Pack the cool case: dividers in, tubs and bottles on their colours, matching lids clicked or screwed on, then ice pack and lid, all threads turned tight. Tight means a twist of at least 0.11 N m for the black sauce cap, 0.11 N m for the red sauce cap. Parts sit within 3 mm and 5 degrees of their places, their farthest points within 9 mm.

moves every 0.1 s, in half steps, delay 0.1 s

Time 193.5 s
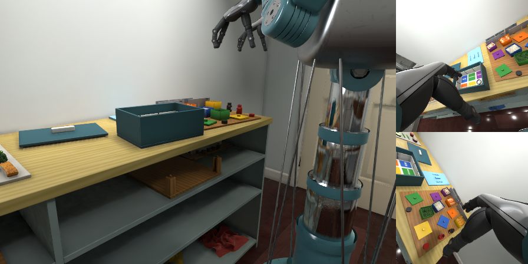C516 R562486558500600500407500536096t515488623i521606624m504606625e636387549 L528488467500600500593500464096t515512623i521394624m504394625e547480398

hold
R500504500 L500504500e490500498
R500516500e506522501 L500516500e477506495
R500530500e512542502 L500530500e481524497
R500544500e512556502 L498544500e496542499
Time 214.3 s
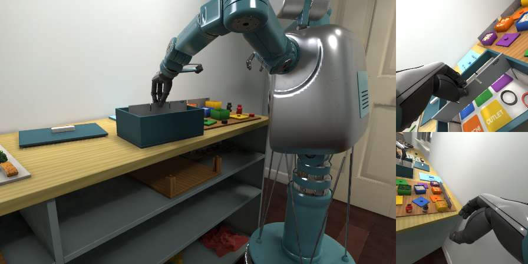C516 R585509638482595473402485511048t515515624i521578626m504578625e649438596 L466539477489599510564515424000t515457623i523445625m507446626e522473395

L500484500
L500490500
hold
hold
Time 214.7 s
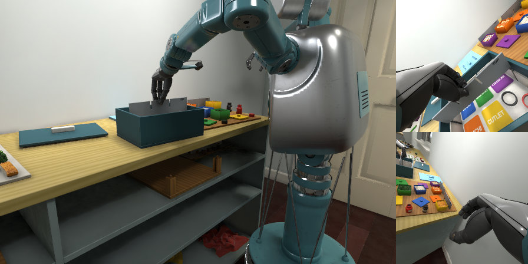C516 R585509638482595473402485511048t515515624i521578626m504578625e649438596 L466537477489599510564514424000t515457623i523445625m507446626e523472395

hold
L502502498503504504500
L502506498505508505500
L502508498
L500508500500502502500
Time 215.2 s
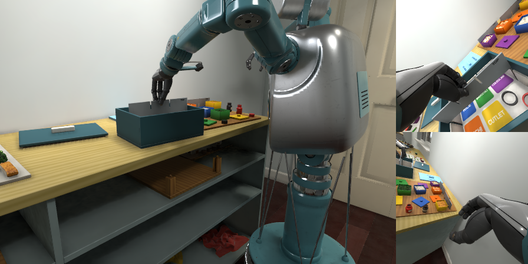C516 R585509638482595473402485511048t515515624i521578626m504578625e649438596 L466537477488599512561517423000t515457623i523445625m507446626e524471395

L500508500
L500508500
L500508500
L500510500
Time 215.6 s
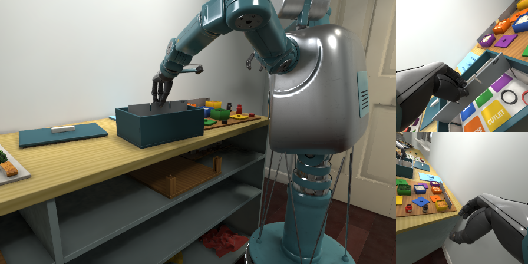C516 R585509638483595473402485511048t515515624i521578626m504578625e649438596 L466539477487598512561518422000t515457623i523445625m507446626e524472395

L500510500
L500512500
L500510500
L500506500
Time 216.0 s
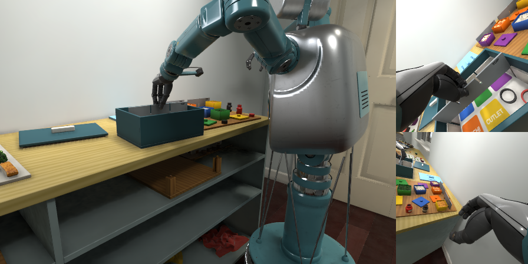C516 R585509638482595473402485511048t515515624i521578626m504578625e649438596 L466541477487598512561518422000t515457623i523445625m507446626e523473395

hold
hold
L500512500
L500526500
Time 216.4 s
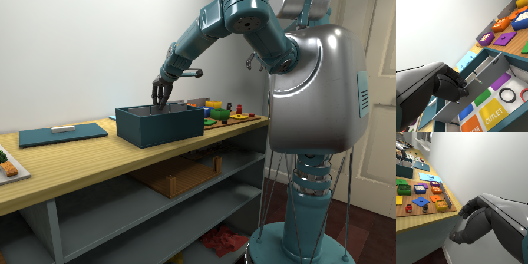C516 R585509638483595473402485511048t515515624i521578626m504578625e649438596 L466542477487598512561518422000t515457623i523445625m507446626e523473395

L500534500
L500534500
L500532500
L500526500
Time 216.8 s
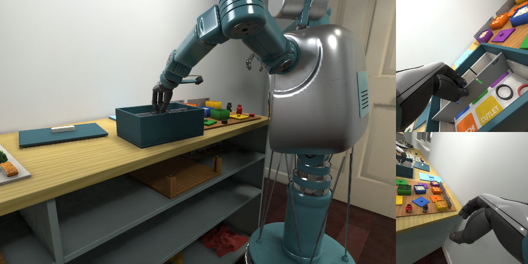C516 R585509638483595473402485511048t515515624i521578626m504578625e649438596 L466548477487598512561518422000t515457623i523445625m507446626e521476395

L500520500
L500516500
L500512500
L500508500
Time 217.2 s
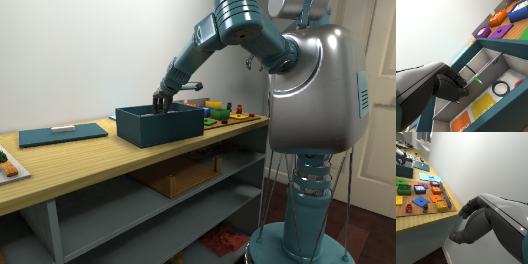C516 R585509638483595473402485511048t515515624i521578626m504578625e649438596 L466553477487598512561518422000t515457623i523445625m507446626e519479395

Lt508453465
hold
hold
Lt503473486i497513494m498514492
Lt501500500i500501500m500501500
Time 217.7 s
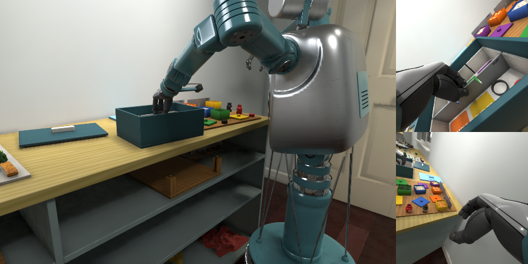C516 R585509638482595473402485511048t515515624i521578626m504578625e649438596 L466554477487598512561518422000t515457623i523445625m507446626e519480395

Lt501501500i500499500m502499500
L498500498t501501500i501498500
L500498500t500501499m501498499
L500490500t500502499i500498499m501498499
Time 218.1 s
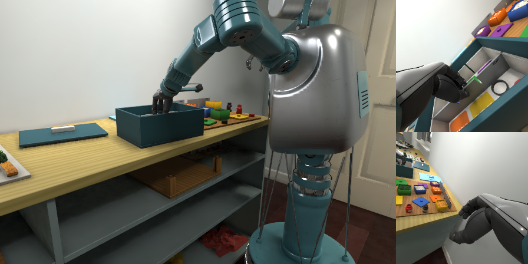C516 R585509638483595473402485511048t515515624i521578626m504578625e649438596 L466554477487598512561518422002t515460624i523443625m506444626e519480395

L500478500t500508500i500493500m500493500
L500462500m500495500
L500440500t500505501i501496501m500497500e520468499
L501424504i501501500
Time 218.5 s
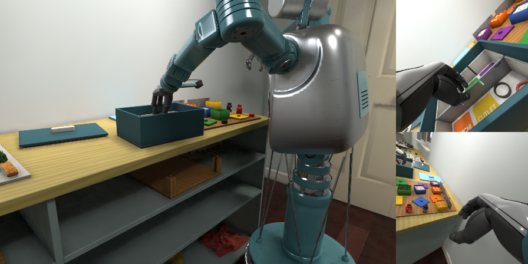C516 R585509638483595473402485511048t515515624i521578626m504578625e649438596 L466551477487598512561518422011t515465624i523439625m506439626e520477395

L508424529
L515438558500500498500i500502500
L519462586
L521486602498500498500
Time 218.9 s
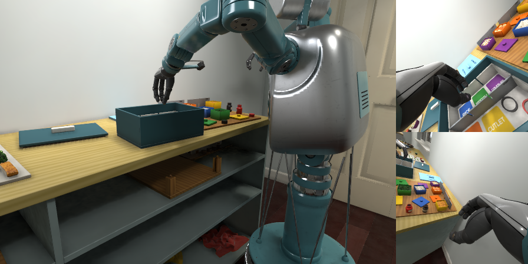C516 R585509638482595473402485511048t515515624i521578626m504578625e649438596 L467536480487598512561517422015t515468624i524438625m507438625e521474396

L522498608498500498500
L522504608500498498500
L522506608500498498500e412652614
L524506608498498498500
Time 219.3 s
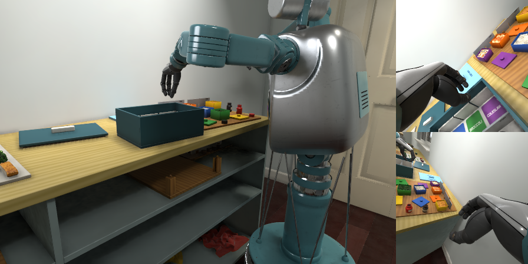C516 R585509638483595473402485511048t515515624i521578626m504578625e649438596 L472533504489599511561515422015t515468624i524439626m507438625e502498408

L526504609498498498500
L529506611498500498500
L526506609498500498500
L526506609
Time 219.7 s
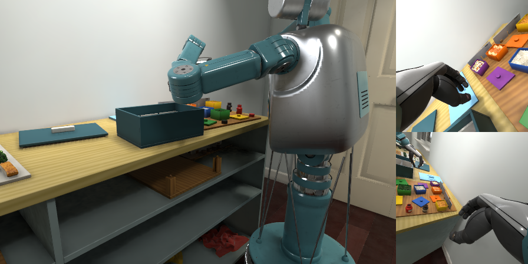C516 R585509638483595473402485511048t515515624i521578626m504578625e649438596 L478534527491599509562513423015t515468624i524439626m507438625e490519436

L526504609500500498500
L526504609500500498500
L524506608500498498500
L524506608500498498500
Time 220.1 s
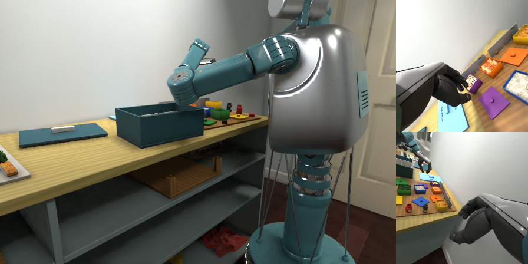C516 R585509638483595473402485511048t515515624i521578626m504578625e649438596 L483535549492599508563511423015t515468624i524439626m507438625e488523463

L524506608500500498500e519486602
L524504608500500498500
L524504608
L526506607500500498500
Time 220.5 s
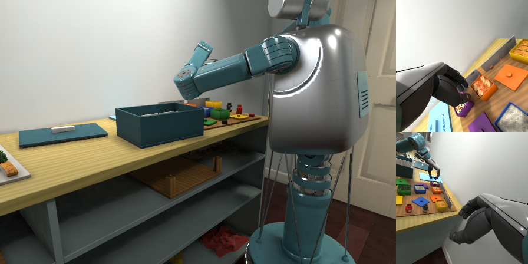C516 R585509638483595473402485511048t515515624i521578626m504578625e649438596 L488536572494600506564509423015t515468624i524439626m507438625e492521485

L524506608
L524508606500500498500
L521512600500498498500
L519518588e553464569
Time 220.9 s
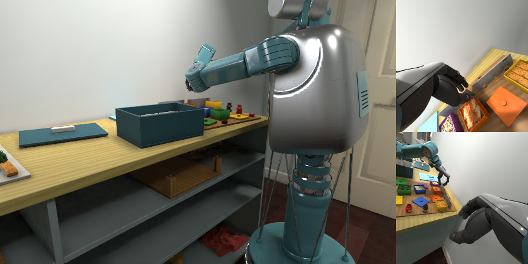C516 R585509638483595473402485511048t515515624i521578626m504578625e649438596 L494537594495600505564507424015t515468624i524439626m507438625e503516505

L514528567e538466549
L507534545502500500500e526476528
L502532524e514492514
L500526510e503500504
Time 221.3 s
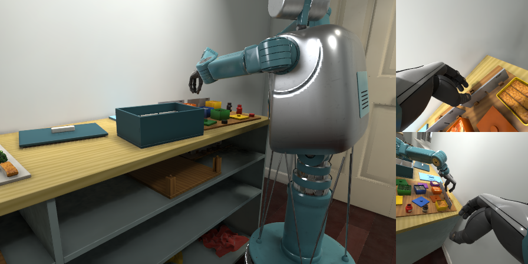C516 R585509638483595473402485511048t515515624i521578626m504578625e649438596 L497543609496600504565506424015t515468624i524439626m507438625e512509516

hold
hold
L500500498
hold
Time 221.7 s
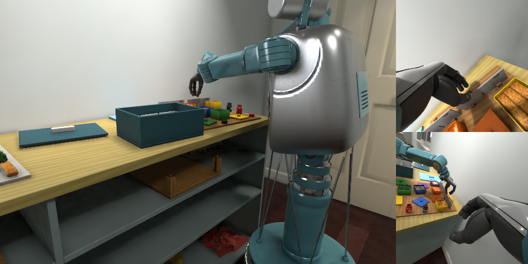C516 R585509638483595472402485511048t515515624i521578626m504578625e649439596 L497546610496600504565506424015t515468624i524439626m507438625e512509517

hold
L500518500e500502498
L502536500e497504496
L502538500e497504496
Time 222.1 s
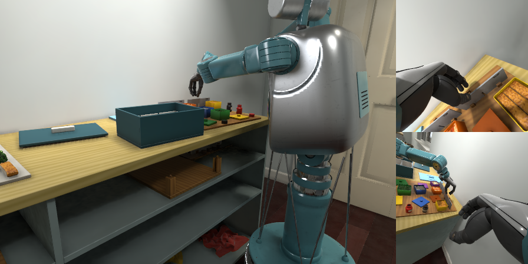C516 R585509638483595473402485511048t515515624i521578626m504578625e649438596 L497547610496600505565506424015t515468624i524439626m507438625e512509516

L500528500t500497500i500503500m500503500e498504498
L498516500t500495500i500506500m500505500e498500498
L498510500i500506500m500505500e496496499
L500504500t500495500i500506500m500506500e498496500
